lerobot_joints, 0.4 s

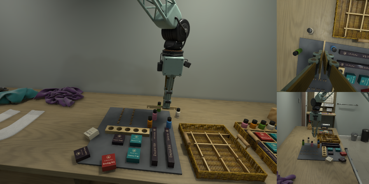R joints 47 45 82 1 52 41, 638 -656 121, 1 1 -100, -100 -2 -1, 4. Torso joints 59. Base. Camera 7 -571 442, 92 9 -39, 10 -99 2
{"j1.pos": 47.4, "j2.pos": 45.4, "j3.pos": 82.2, "j4.pos": 0.8, "j5.pos": 52.2, "j6.pos": 40.8, "grip.pos": 2, "t1.pos": 59.4, "forward.pos": 0.0, "left.pos": 0.0, "turn_left.pos": 0.0}

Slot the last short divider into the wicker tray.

{"j1.pos": 53.7, "j2.pos": 46.1, "j3.pos": 80.8, "j4.pos": 0.1, "j5.pos": 53.0, "j6.pos": 34.1, "grip.pos": 0, "t1.pos": 59.4, "forward.pos": 0.0, "left.pos": 0.0, "turn_left.pos": 0.0}
